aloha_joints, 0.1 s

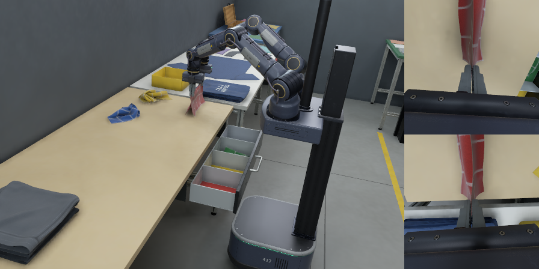R joints 11 55 12 68 -34 61 -80, 601 -249 922, 0 1 -100, 100 7 0, 3. L joints -28 70 -10 57 -9 62 -57, 584 -33 922, -1 0 -100, -100 -7 1, 2. Torso joints 580. Base. Camera -50 1929 1633, 25 -87 -42, -95 -31 8
[-0.490, 1.218, -0.181, 0.991, -0.165, 1.089, -0.996, 0.02, 0.189, 0.959, 0.216, 1.180, -0.595, 1.073, -1.403, 0.02, 0.580, 0.000, 0.000, 0.000]

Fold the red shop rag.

[-0.489, 1.213, -0.179, 0.964, -0.165, 1.119, -1.001, 0.00, 0.182, 0.956, 0.220, 1.153, -0.589, 1.102, -1.411, 0.05, 0.580, 0.000, 0.000, 0.000]
